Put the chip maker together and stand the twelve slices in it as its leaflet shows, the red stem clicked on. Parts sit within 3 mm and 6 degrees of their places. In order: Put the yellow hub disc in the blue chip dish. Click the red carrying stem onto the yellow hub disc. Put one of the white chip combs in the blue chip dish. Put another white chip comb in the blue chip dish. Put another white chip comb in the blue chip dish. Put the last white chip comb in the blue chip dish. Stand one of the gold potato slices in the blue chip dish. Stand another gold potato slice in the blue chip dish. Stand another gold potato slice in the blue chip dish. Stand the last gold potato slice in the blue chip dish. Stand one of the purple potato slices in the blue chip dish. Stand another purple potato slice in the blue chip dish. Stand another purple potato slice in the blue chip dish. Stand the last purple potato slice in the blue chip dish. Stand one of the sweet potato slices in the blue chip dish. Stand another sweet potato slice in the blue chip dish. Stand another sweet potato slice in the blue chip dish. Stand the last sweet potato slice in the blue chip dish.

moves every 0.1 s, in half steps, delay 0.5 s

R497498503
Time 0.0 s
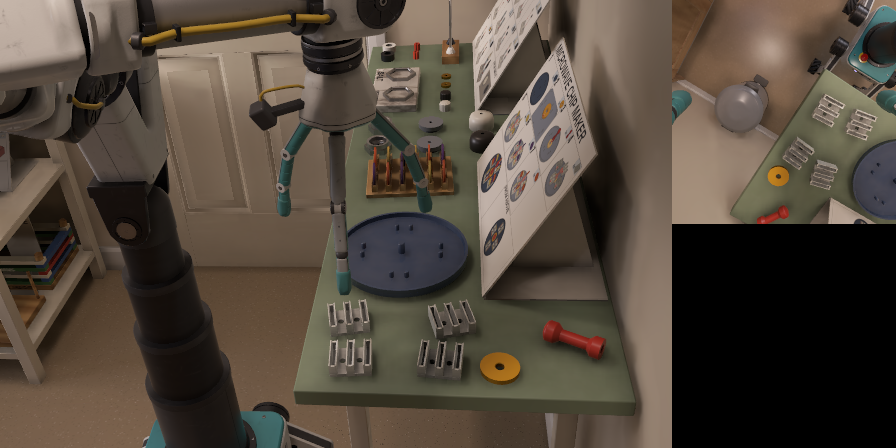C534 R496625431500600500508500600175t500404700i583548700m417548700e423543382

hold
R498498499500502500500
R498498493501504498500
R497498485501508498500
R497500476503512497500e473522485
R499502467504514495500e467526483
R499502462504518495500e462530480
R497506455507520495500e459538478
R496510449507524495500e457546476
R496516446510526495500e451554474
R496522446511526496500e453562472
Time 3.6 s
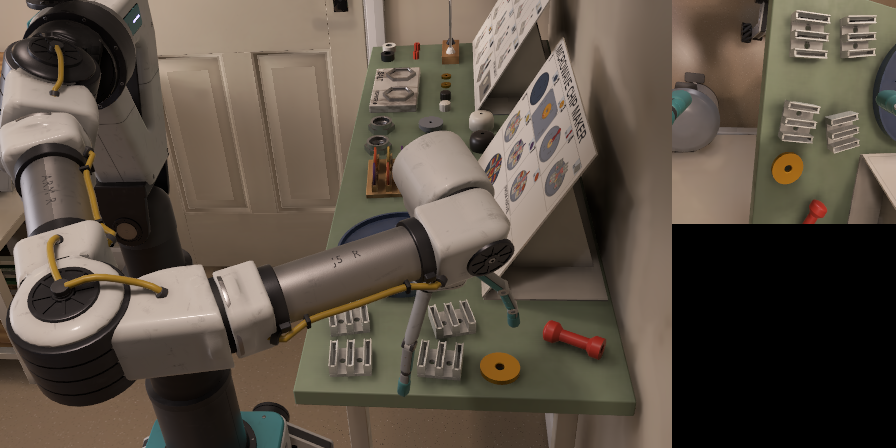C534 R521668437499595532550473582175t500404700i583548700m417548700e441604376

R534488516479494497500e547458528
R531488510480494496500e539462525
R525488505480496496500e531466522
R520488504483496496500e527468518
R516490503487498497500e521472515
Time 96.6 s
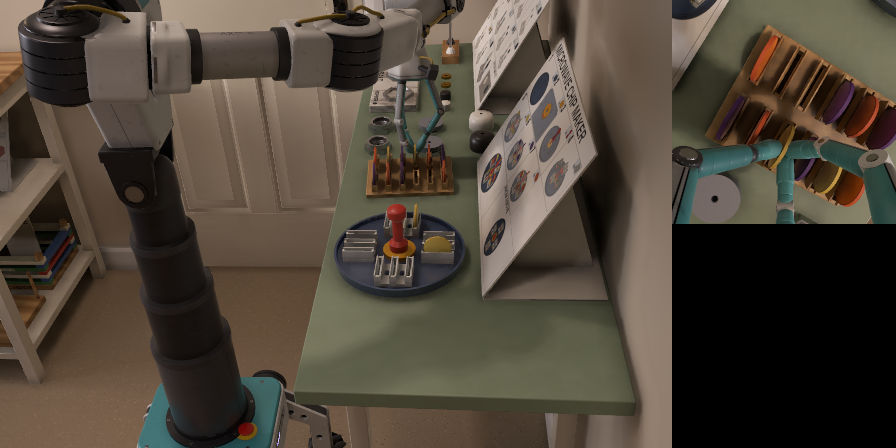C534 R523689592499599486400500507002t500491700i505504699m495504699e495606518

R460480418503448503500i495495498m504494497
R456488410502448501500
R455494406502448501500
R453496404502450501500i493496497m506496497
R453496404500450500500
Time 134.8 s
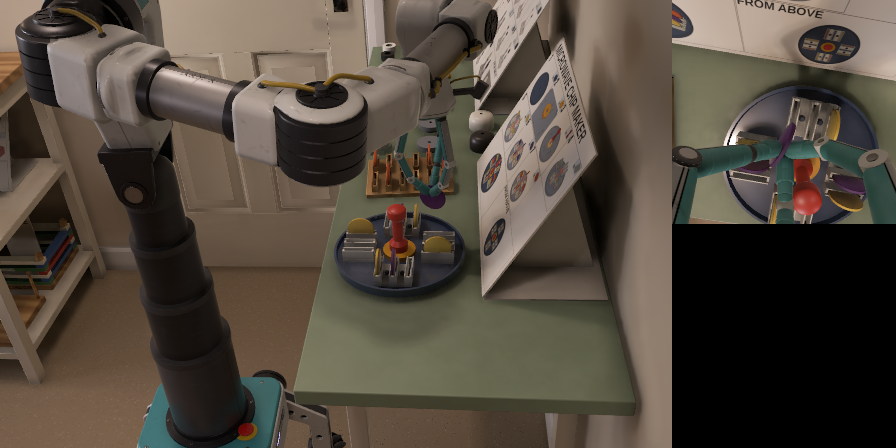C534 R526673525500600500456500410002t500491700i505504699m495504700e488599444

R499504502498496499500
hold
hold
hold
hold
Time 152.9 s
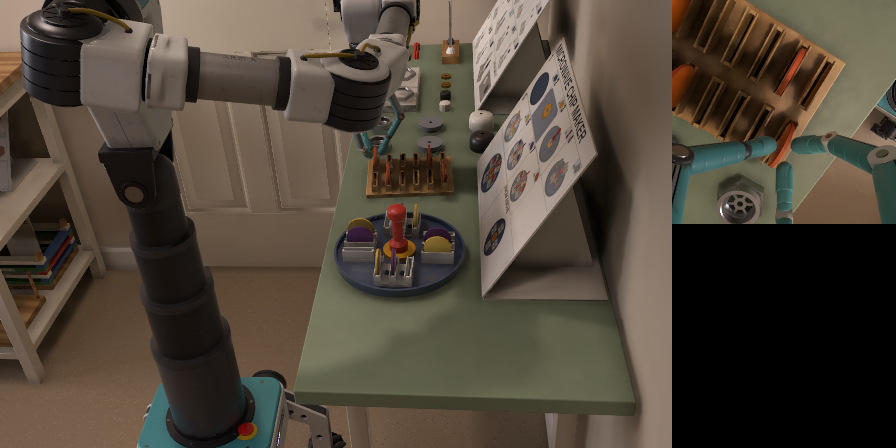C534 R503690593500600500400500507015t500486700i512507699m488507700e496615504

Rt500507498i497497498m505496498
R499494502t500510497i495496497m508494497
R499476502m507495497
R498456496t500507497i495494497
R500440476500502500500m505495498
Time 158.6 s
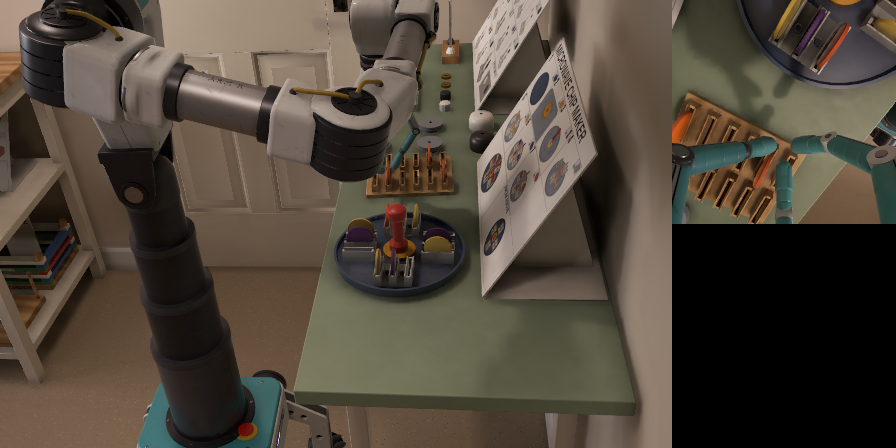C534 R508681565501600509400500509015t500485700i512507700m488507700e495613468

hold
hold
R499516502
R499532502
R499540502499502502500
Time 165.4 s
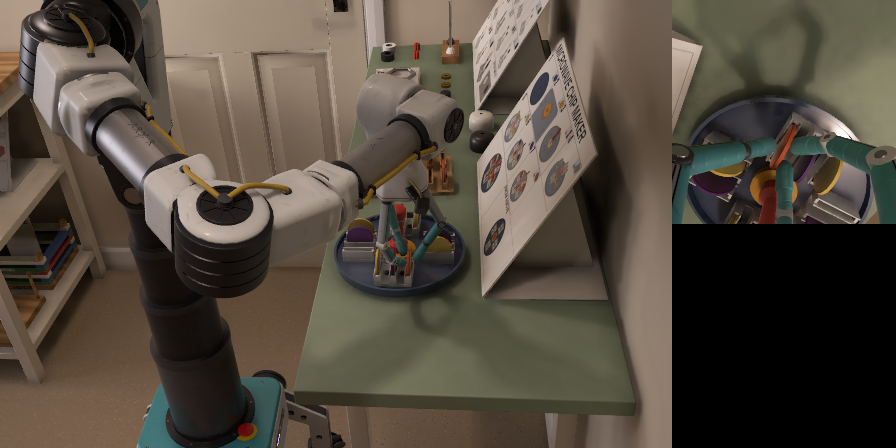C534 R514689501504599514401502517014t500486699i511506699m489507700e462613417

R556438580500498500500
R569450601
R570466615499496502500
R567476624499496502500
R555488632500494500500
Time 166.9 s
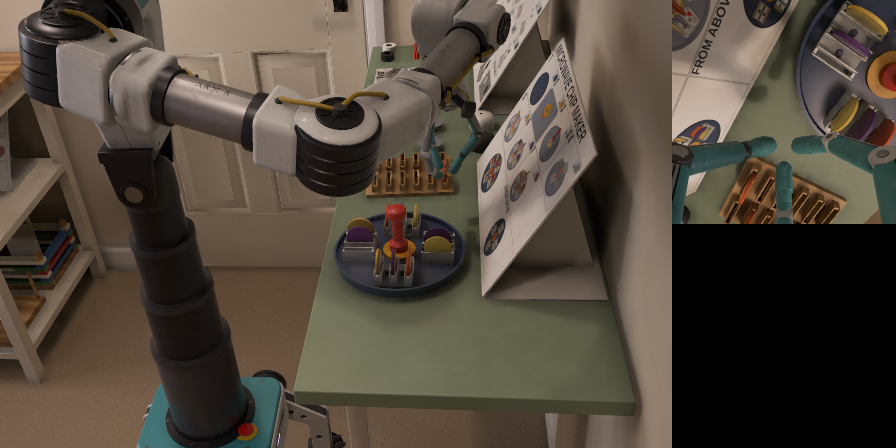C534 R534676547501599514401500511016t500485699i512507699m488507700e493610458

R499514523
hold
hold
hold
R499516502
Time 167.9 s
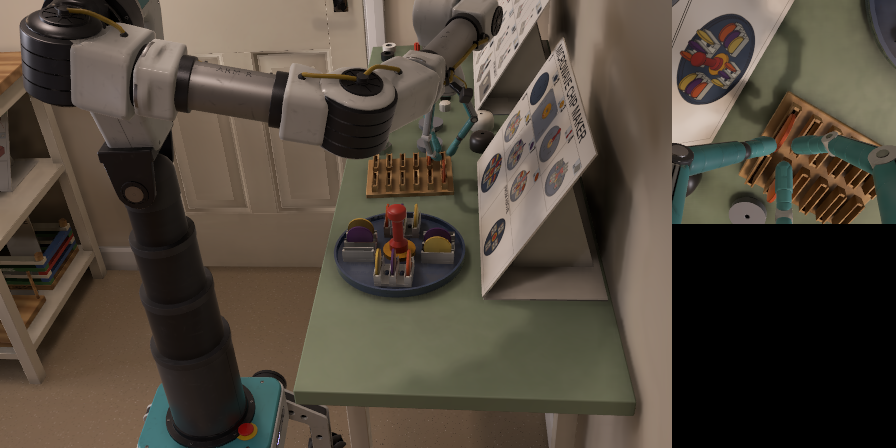C534 R535683574501599514400500507016t500485699i512507699m488507700e498613482

hold
Rt500503500i498499500m503499500
Rt500505500i496497500m505497500
Rt500505500
Rt500505500i496498500m505497500
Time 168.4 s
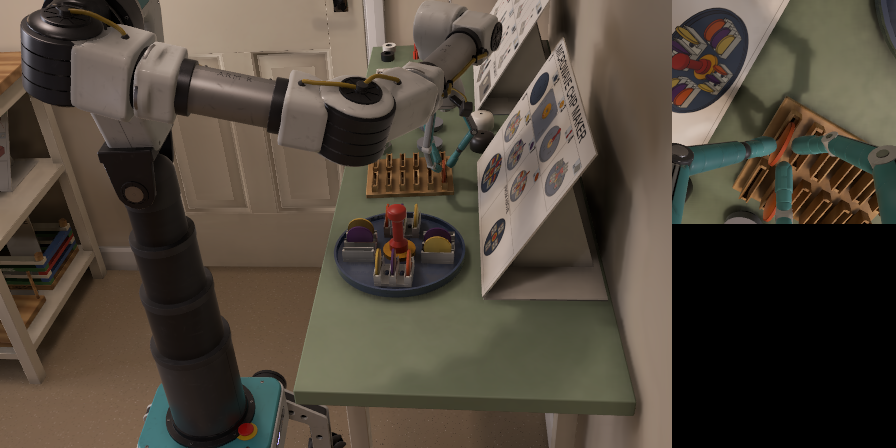C534 R535690574501599514400500507016t500485699i512507699m488507700e497616483

Rt500501500i496498500m505497500
Ri496497500m500499500
Rt500499499i495497499m499500499
Rt500504499i498498499m504497498
Rt500508498i494496497m510494497
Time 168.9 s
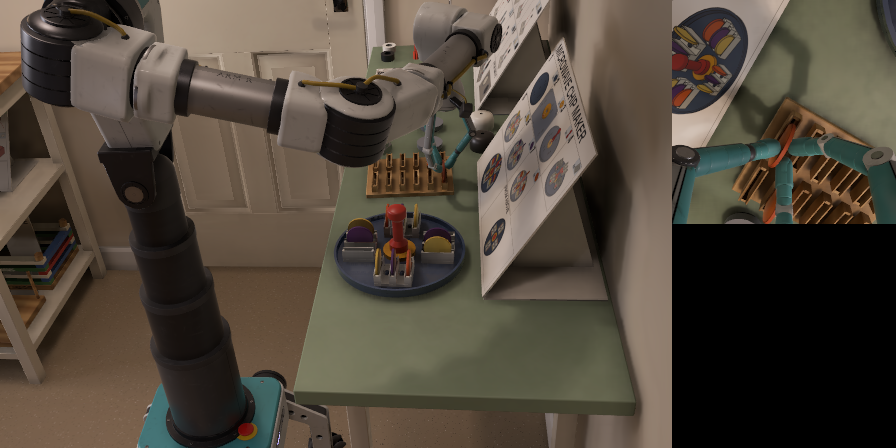C534 R535690574501599514400500507007t500490700i509505699m492505700e497616483

hold
R497494503497498500500i493495497m508495497
R497476503m507495497
R499456502497494500500i494496497
R498444496498482499500
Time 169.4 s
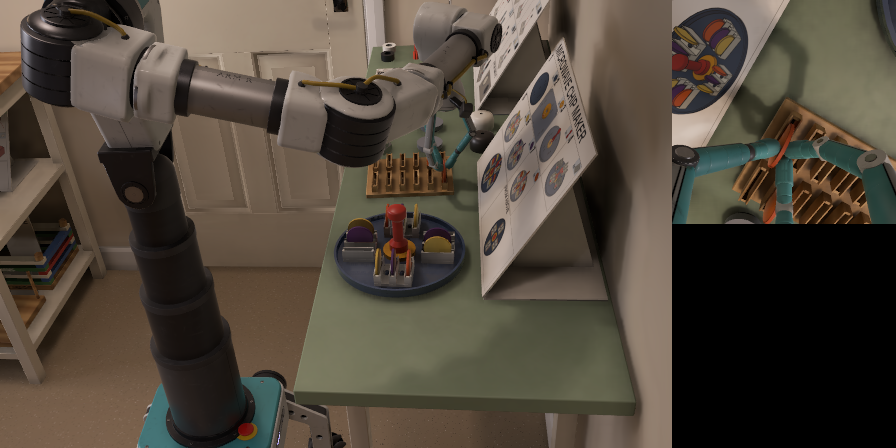C534 R535690574501599514400500507003t500490700i505504700m494504700e497616483

R496446489498470499500
R494458474497460500500
R494470458496454499500
R492482445497450500500
R491488437497448500500
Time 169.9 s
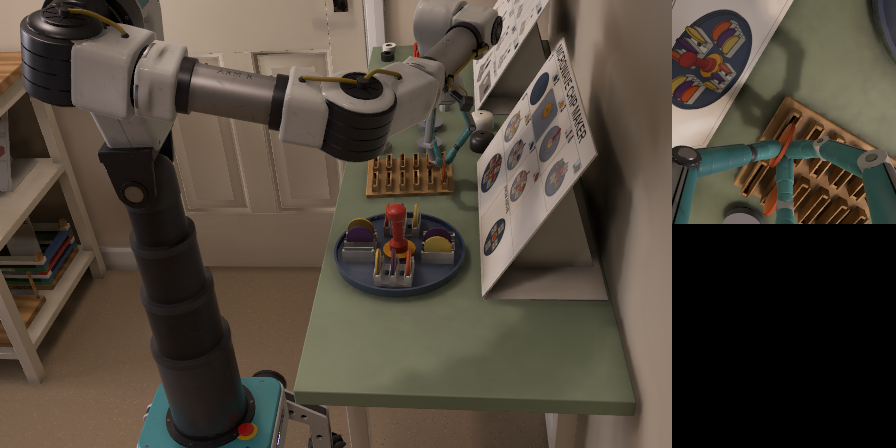C534 R535687574501599513400500505002t500491700i505504699m495504700e497615483

R491492434497448500500
R491494431497448500500
R489496430497448500500
R489496430497448500500
R489496430499448502500
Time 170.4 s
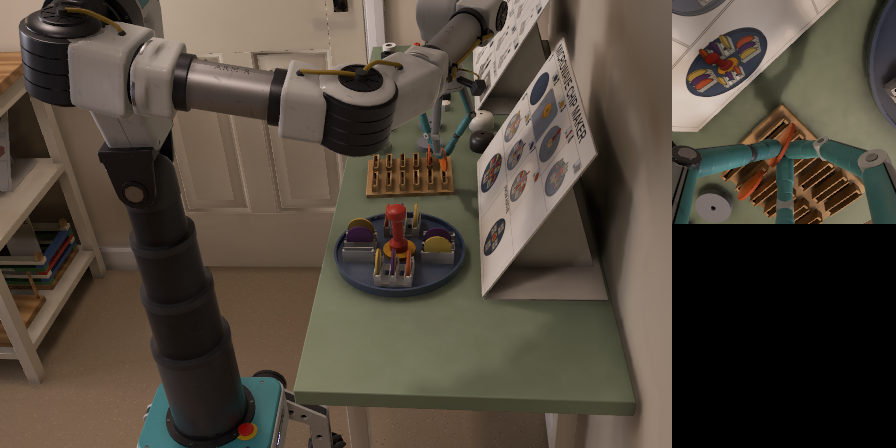C534 R535680567498599512403501477002t500491700i505504699m495504700e498610479

R489494430499448502500
R489496430499448502500
R489496430499448502500
R489496430499448502500
R492496430500450503500
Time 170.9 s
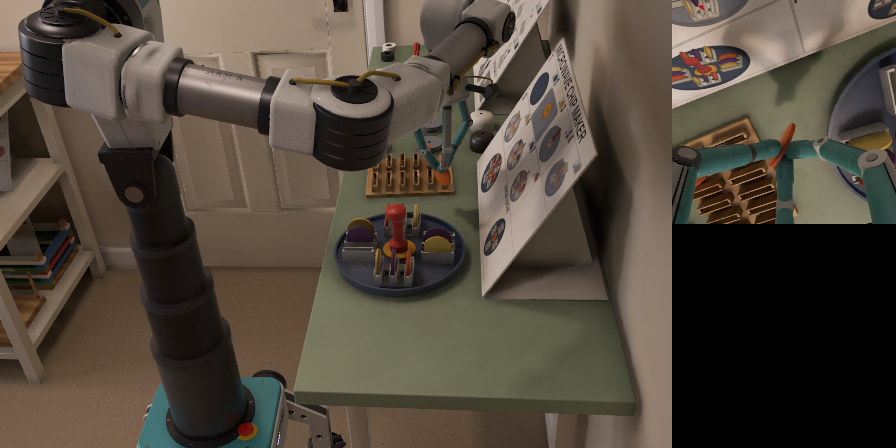C534 R533679553495599509417501444002t500491700i505504699m495504700e496609468

R491496431500448503500
R491498431500450503500
R491502437500450503500
R492508445502452504500
R494514461502458504500
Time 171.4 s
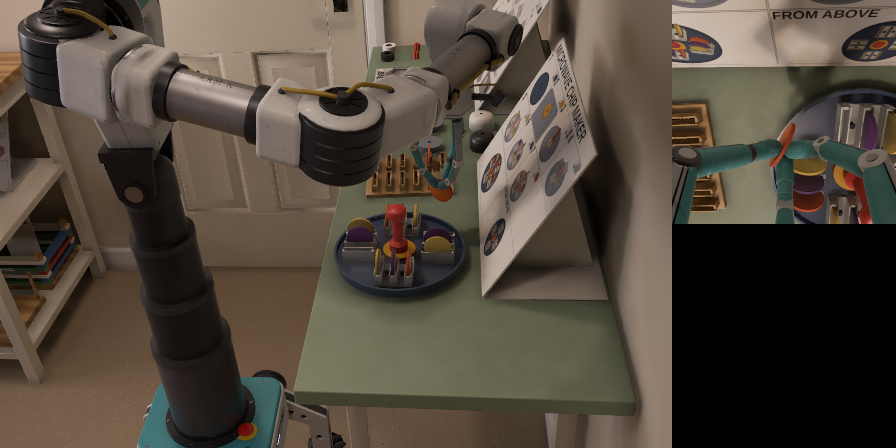C534 R531679538491599506442500419002t500491700i505504699m495504700e493607458

R495516475500466503500
R496512489500478503500
R497506497500488500500
hold
Ri495496498m508495496
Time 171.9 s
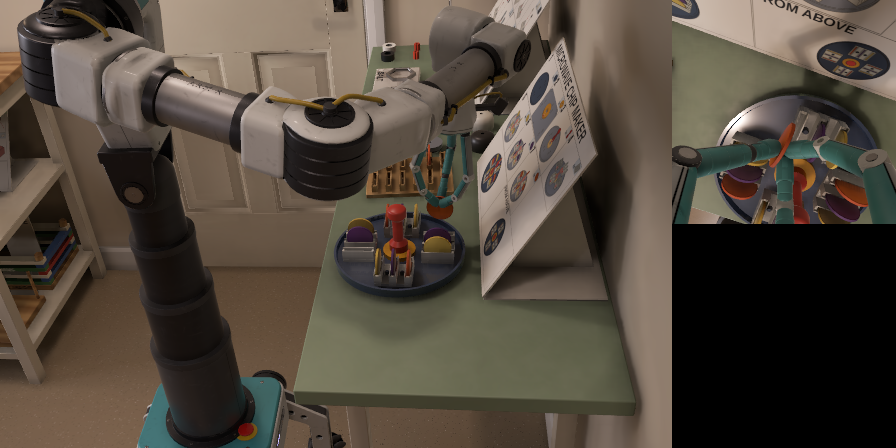C534 R530679525488599504472500404002t500491700i505504699m495504700e490606449

hold
hold
R497506503500502500500i494496497m506494497
R496514502500504500500
R496522502
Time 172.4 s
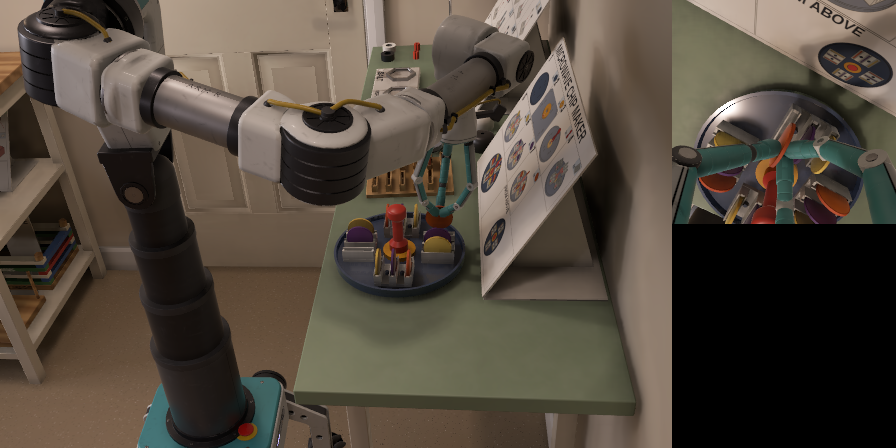C534 R529682523486599502484500401002t500491700i505504699m495504700e489607447

R496524502
R497528503
R497528503
R497522503
hold
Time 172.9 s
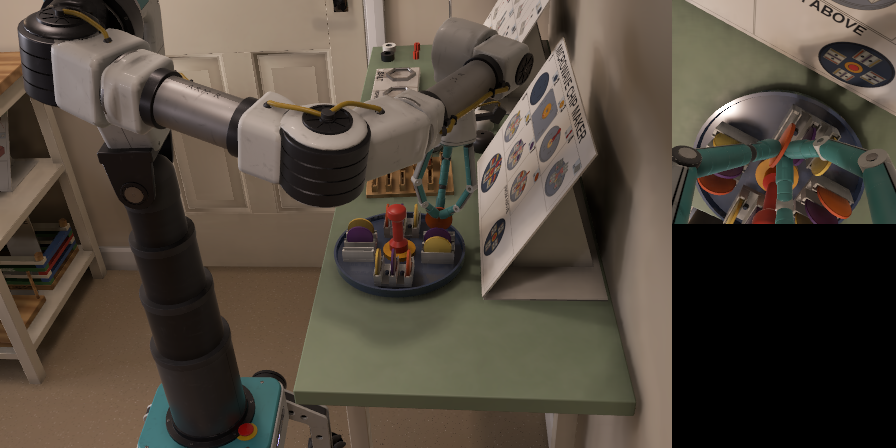C534 R529683523486599503483500401001t500491700i505504699m496503699e489608447

hold
hold
Rt500505498i496497498m505495498
Rt500502499i499499499m502498499
Rt500499500i501500500m499500500
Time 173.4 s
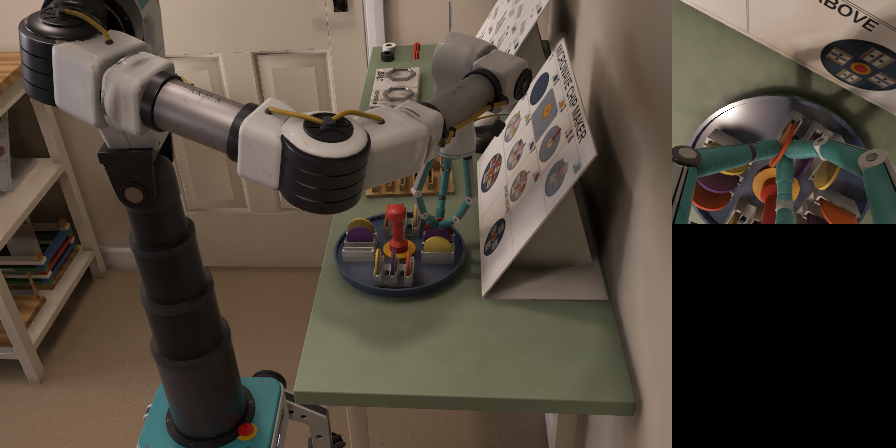C534 R529688523486599503483500401001t500491700i505504699m496503699e488610448

Rt500499500i501501500m499501500
Rt500498500i502501500m498501500
Rt500498500i502501500m498501500
Rt500496500i503502500m496502500
Rt500498500i503502500m495502500
Ri503501500
Rt500501500
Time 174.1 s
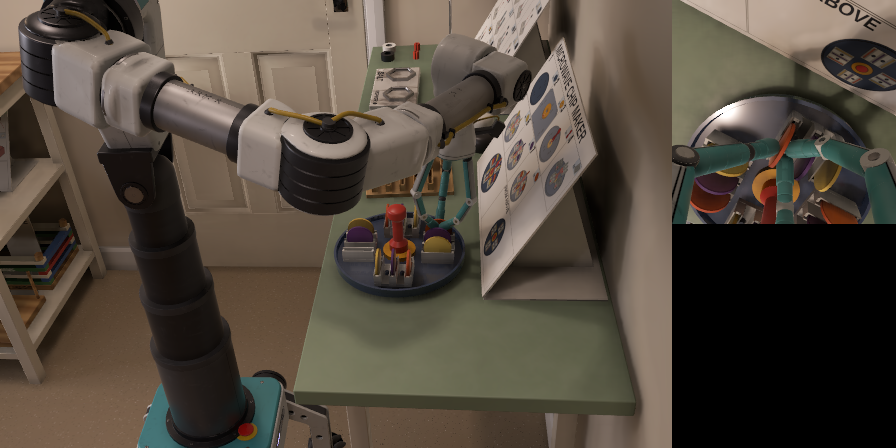C534 R529689523486599503483500401005t500489700i507505699m494505700e488611448

R499494502
R499476502498504499500
R497454503498510499500t500499500i501501501m499500500
R498436511496520499500
R497430521494532498500i501500500
R499440544494542498500
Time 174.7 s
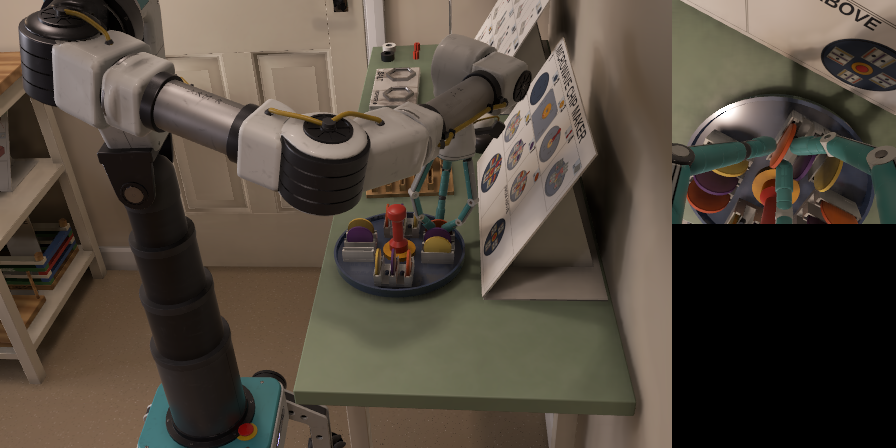C534 R529689523486599503483500401014t500486700i511507699m489507700e488611448

R499454565493548496500
R499470584493550496500
R499482597493550496500
R498490604494550498500
R498492607495550496500
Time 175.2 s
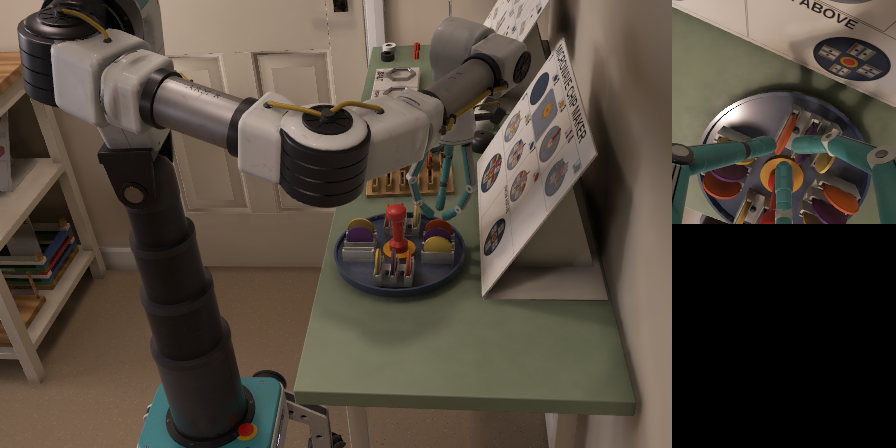C534 R529681524487599502474499403016t500485700i512507700m488507700e489607448

R500492608495550496500
R500492608494550495500
R500492608494550495500
R500494608497550495500
R498494609497550495500
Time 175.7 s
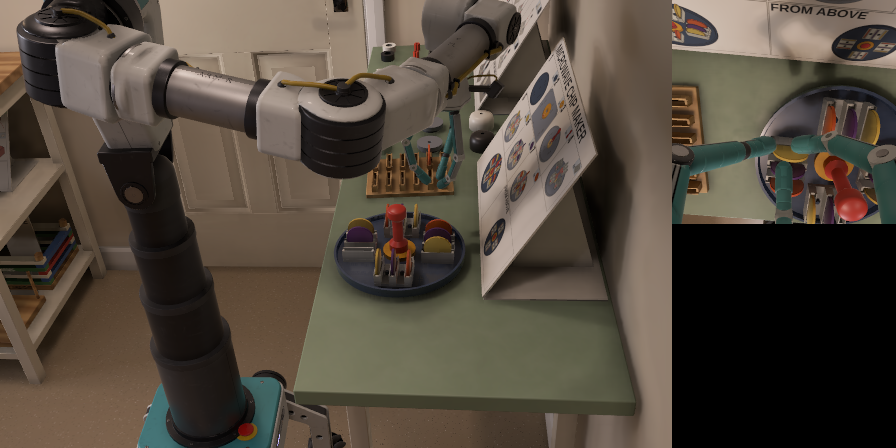C534 R529675539490599501444496417016t500485700i513507699m488507700e494605459

R498494609497550495500
R500496608497550495500
R499500602497550495500
R500508595498550493500
R498516585500550494500
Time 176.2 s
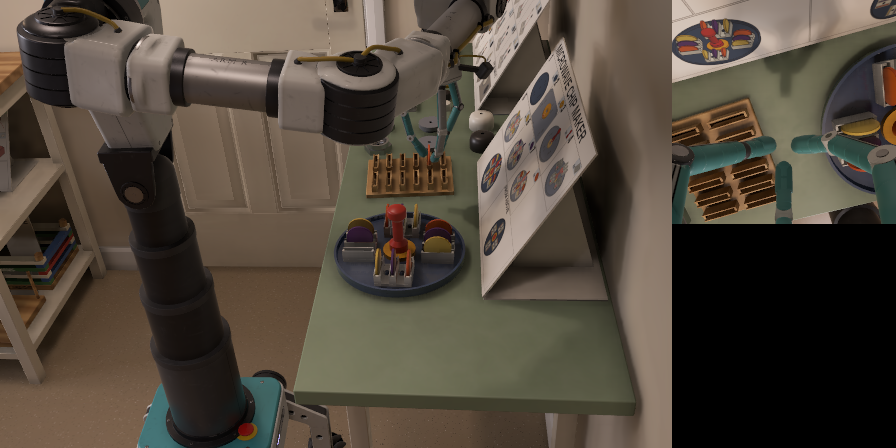C534 R529674559493600501419494441016t500485700i513507699m488507700e499604478

R497530571500550494500
R499540557500548494500
R499546538498542496500
R499542523498532496500
R497530513500520497500
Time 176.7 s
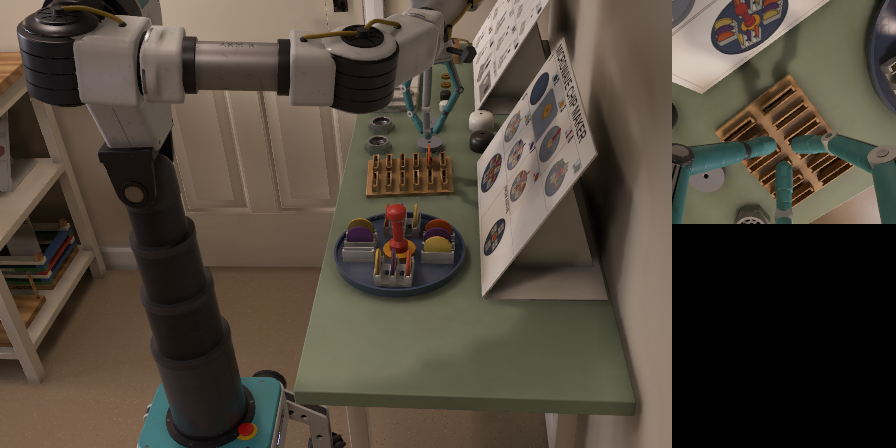C534 R530674580496600500404496472016t500485700i513507699m488507700e500603497

R498516506
hold
hold
hold
R497516500
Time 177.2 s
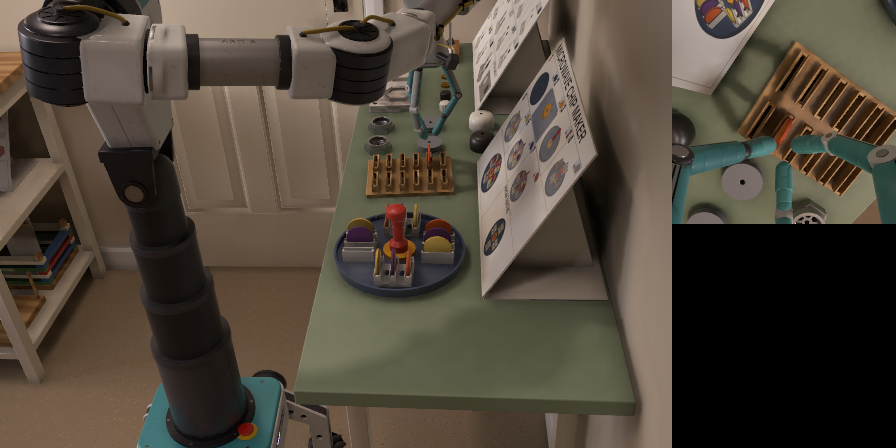C534 R530681590499600500400499502016t500485700i513507699m488507700e498606507

R496532499
R496540499
R497534500
R499522502
hold
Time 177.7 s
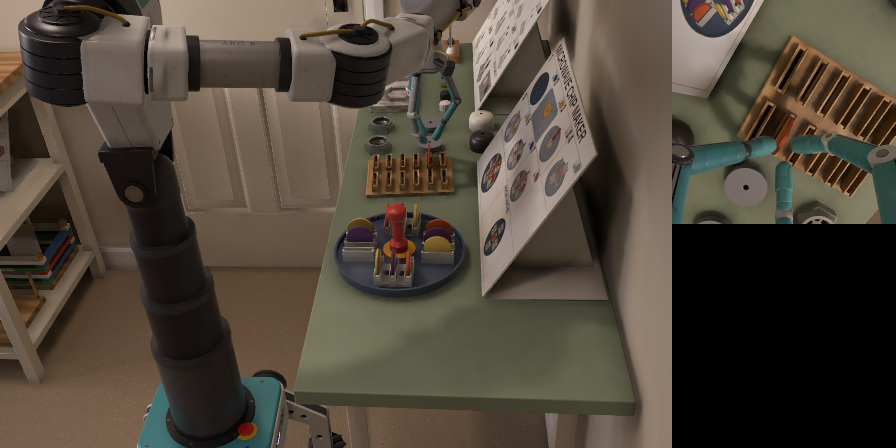C534 R530683591500600500400500507016t500485700i513507699m488507700e498608508

hold
Rt500504500i497499500m503498500
Rt500506500i496498500m505497500
Rt500506500i496498500
Rt500506500i496498500m505497500
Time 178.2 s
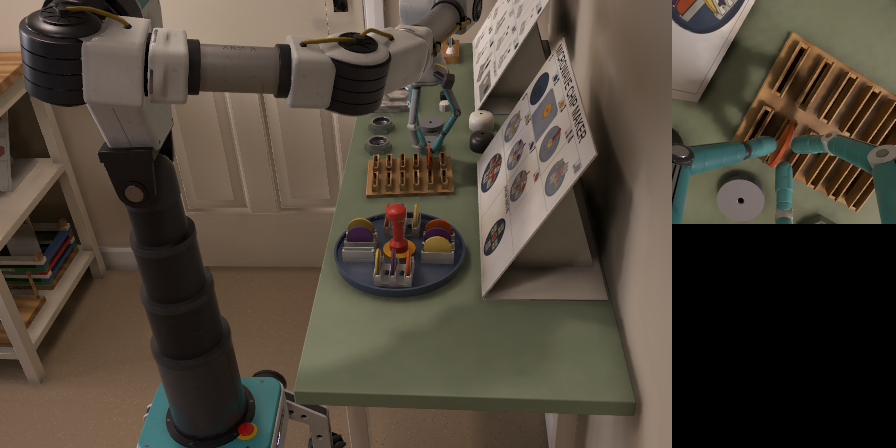C534 R530690591499600500400499507016t500485700i513507699m488507700e497611508

Rt500501500i495497500m501499500
Rt500500499
Ri495496499
Rt500507498i497497498m506496498
R496496502t500511497i495496497m509494496
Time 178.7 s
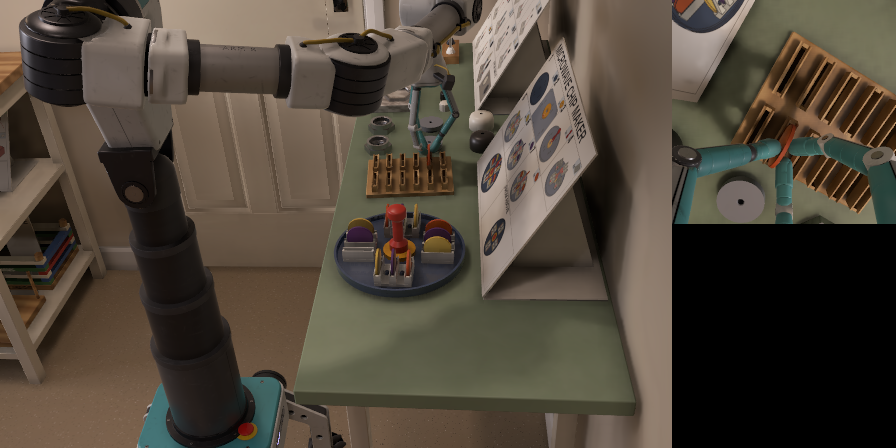C534 R530690591500600500400500507007t500491700i509506700m492505700e497611508

R496476502501498498500t500510497
R494454498501494498500t500508498i495495497m506494497
R485446474500484500500t500507498i495494497
R472452447500470500500
R459462422500458500500
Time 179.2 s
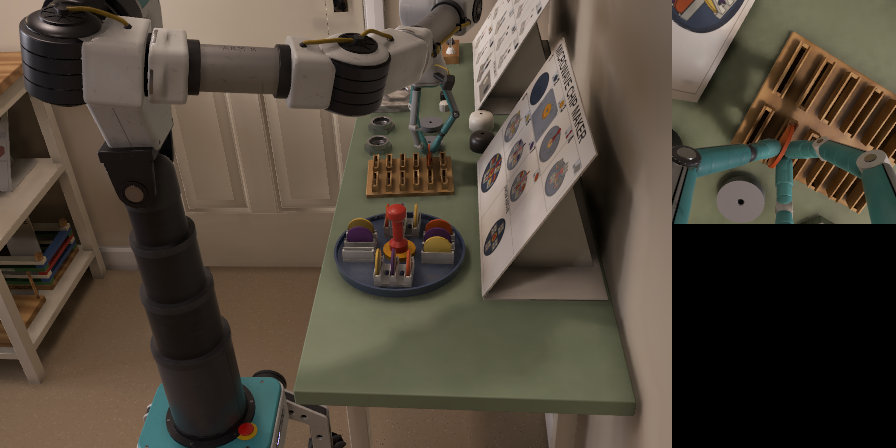C534 R530690591500600500400500507003t500491700i505504700m494504700e497611508

R452468403500452500500i494495497m507495497
R445470395499450502500
R444472391499448502500
R442474392499448502500
R444474391499448502500
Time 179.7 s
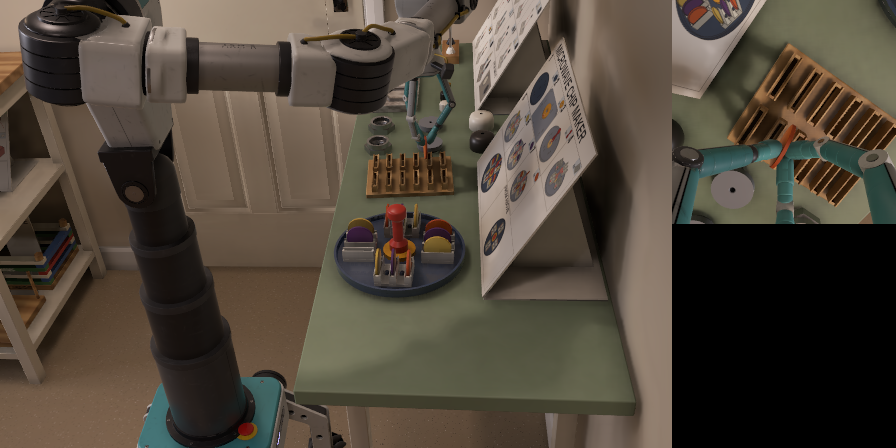C534 R527683587500600501400500497002t500492700i505504699m494504700e498608503

R442474392499448502500
R442472392499448502500
R442472392499448502500
R442472392499448502500
R442474392499448502500
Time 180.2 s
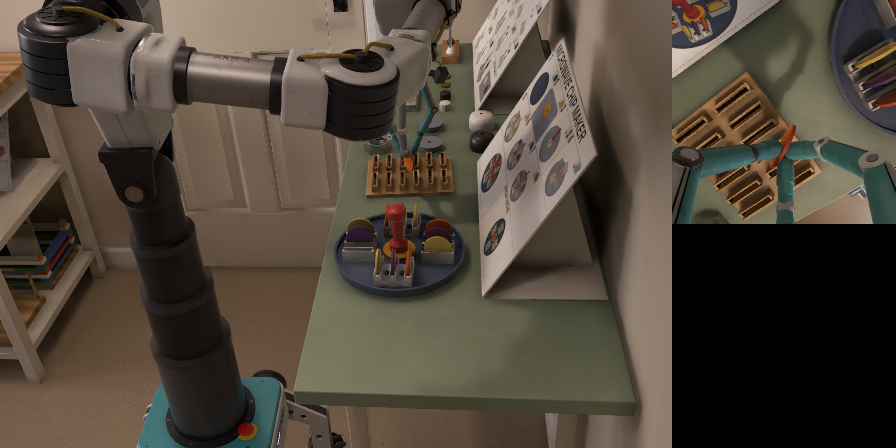C534 R518677566501600501407501463002t500492700i505504699m495505699e499606480

R444474394497448500500
R447480399497448500500
R450488404499448502500
R454502416499448502500
R459516425499448502500
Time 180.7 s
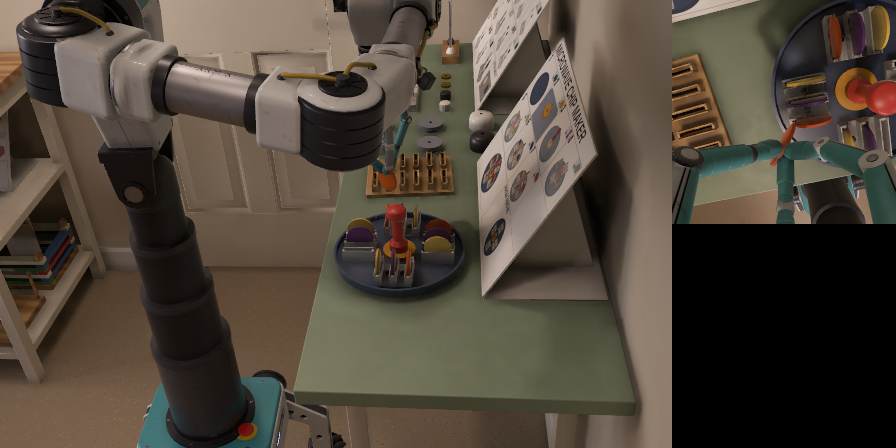C534 R507672544501600501426501433001t500492700i505504699m495504699e494602457

R466534439499448502500
R472548452499450502500
R482556469499456502500
R489554482497466500500
R494538495497478500500
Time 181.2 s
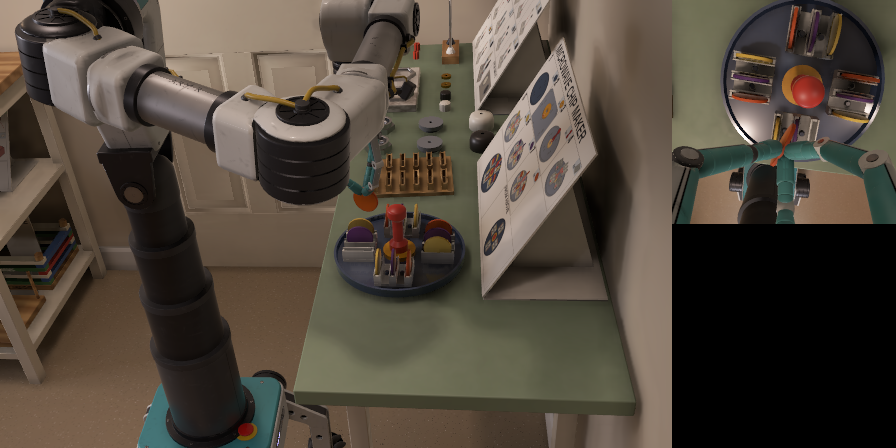C534 R497670524501600501454501411001t500492700i505504699m495504699e484600437

hold
R497506503500496500500
hold
Rt500508497i495495498
hold
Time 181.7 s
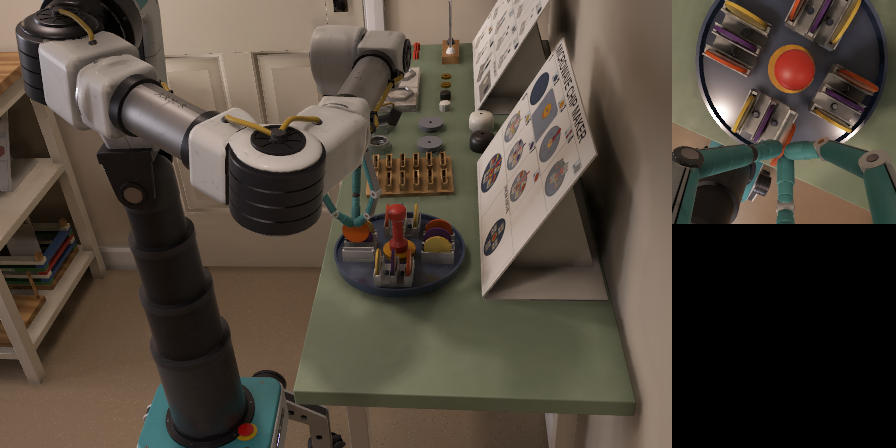C534 R493680515500600500483500402001t500492700i505504699m495504699e477603429

R499498502
hold
hold
R499496504501504498500
R499498504
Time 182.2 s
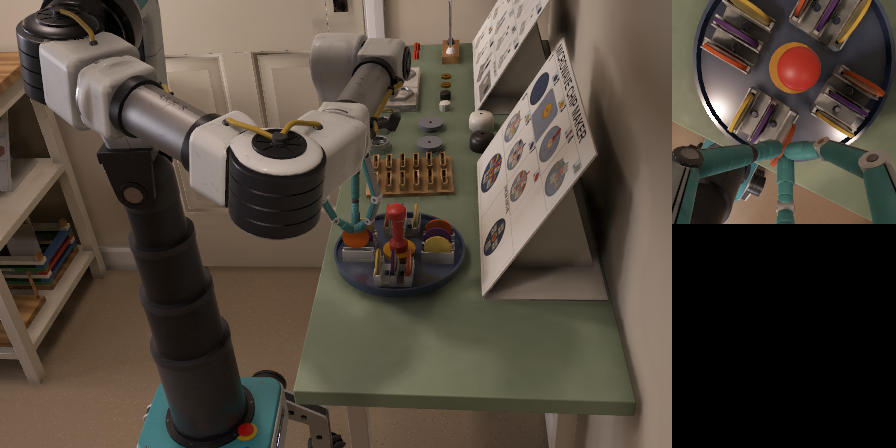C534 R493681515500600500486500401001t500492700i505504699m495505699e477604429

R499504504503504500500
R499510502
R499516502
R499522502
R497528503
R497526503
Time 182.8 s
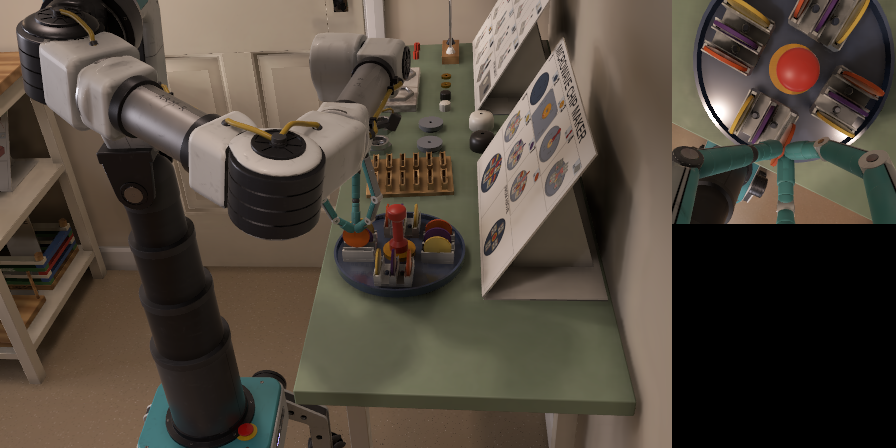C534 R493681516500600501484501401001t500492700i505504699m495505699e477604428

R497518503
hold
hold
hold
Rt500504499i498497499m503497499
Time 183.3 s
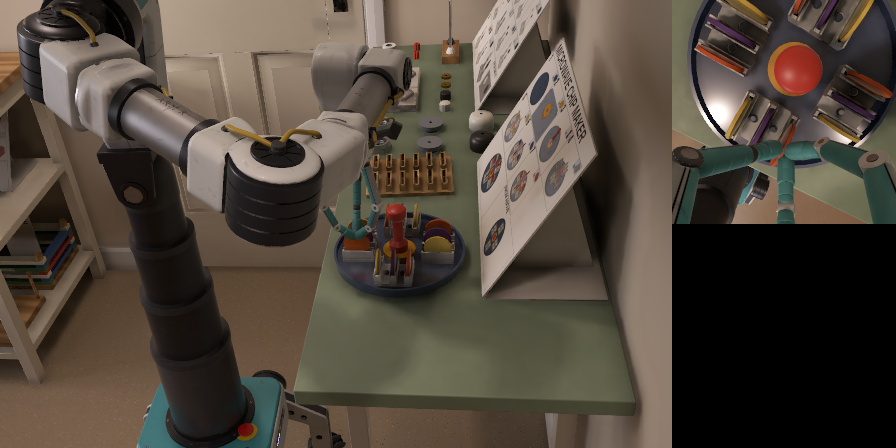C534 R493686516500600502484502401001t500492700i505504699m495505699e476606428

Rt500499500i500500501m500500501
Ri501500500m499500500
Rt500499500i501501500m499501500
Rt500498499i502501499m498501499
Rt500497500i503501500m497501500
Rt500496500i505502500m495501500
Rt500498500i504501500
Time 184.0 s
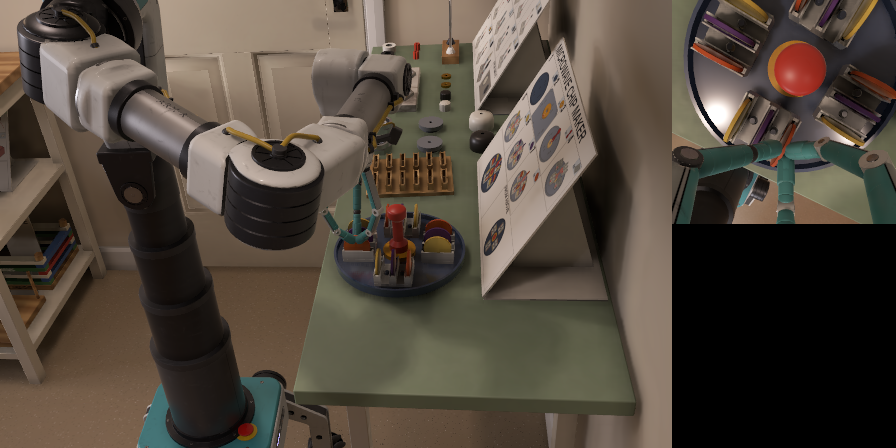C534 R493687516500600502484502401003t500491700i505505700m495505700e476607428

hold
hold
R499488502
R499470502
R500444503498500499500
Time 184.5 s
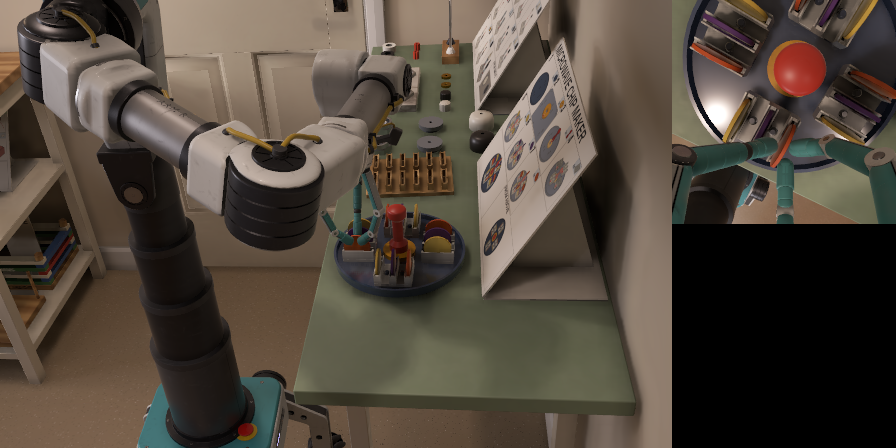C534 R493687516500600502484502401013t500486700i510507699m490507700e476608428

R505418504
R521404510
R544404514
R567412521497500500500t500494500i505502500m495502500
R584426525t500489500i510505500m490505500
R584440525t500485500i514508500m486508500
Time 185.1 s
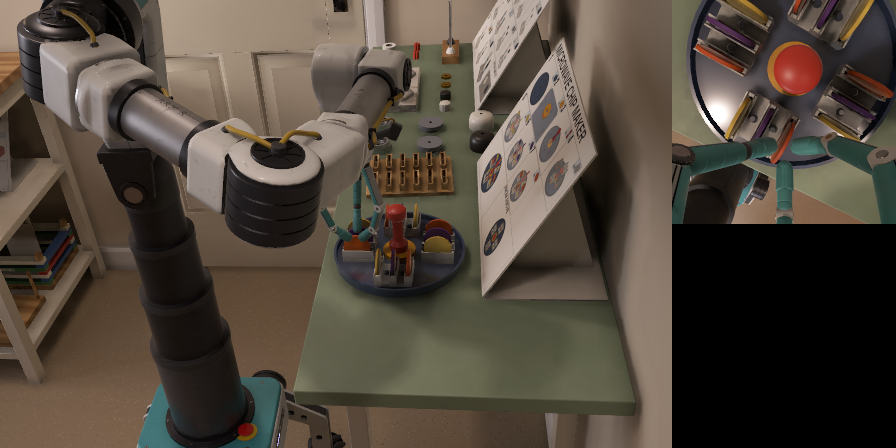C534 R493684515500600502484501401014t500487700i511507699m489507700e476606428

R571454522t500484500i515509500m485509500
R551468515t500484500i515509500m485509500
Rt500484500i514508500m485508500
R512490505t500485500i513508500m486508500
Ri509505500m491505500
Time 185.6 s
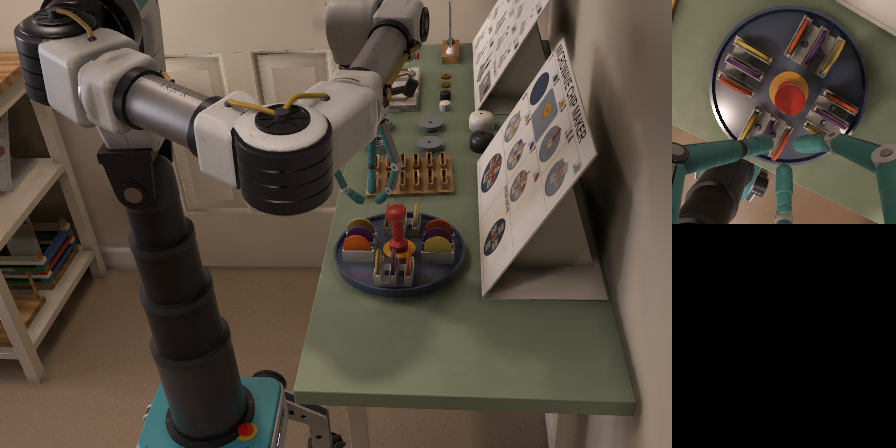C534 R503667518500600501484501401026t500480700i516509699m484509700e481598432

hold
hold
hold
hold
hold
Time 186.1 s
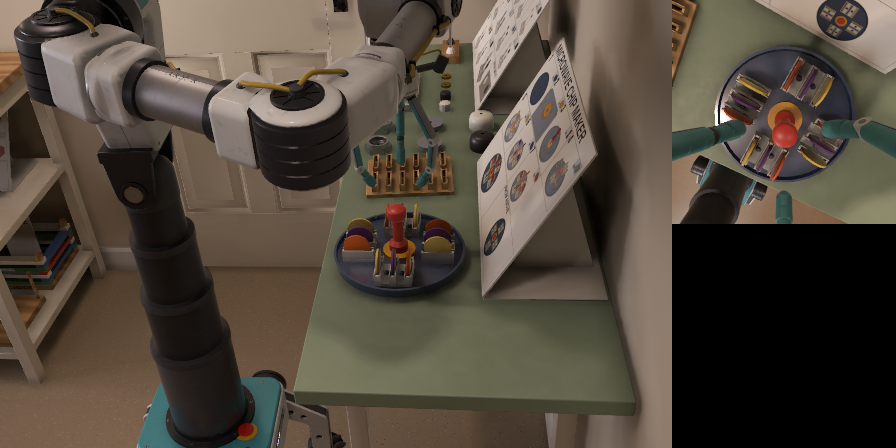C534 R513661521500600500484500401081t500453700i540523699m459523700e484595437

hold
hold
hold
R497498503
hold
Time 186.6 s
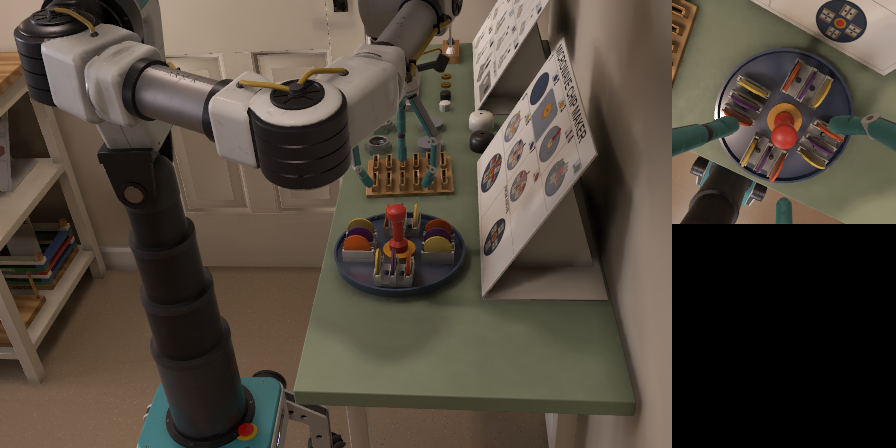C534 R513661521500600500484500401090t500449700i544526699m455526700e484595437

hold
hold
hold
hold
hold
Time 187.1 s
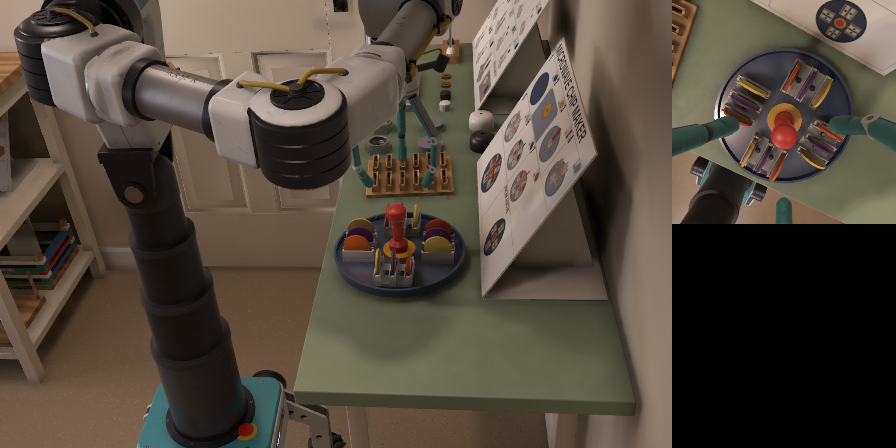C534 R513661520500600500484500401090t500449700i544526699m455526700e484595437

done
